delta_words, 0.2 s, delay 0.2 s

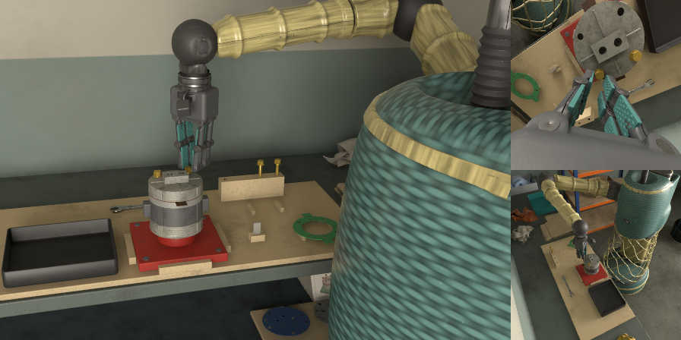R -107 460 1155, -1 100 -1, -89 -1 46, 20. Base. Camera 642, 1 38 92, 100 -3 0

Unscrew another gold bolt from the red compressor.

R right 11 near 13 cw 46 close 12 B500500500
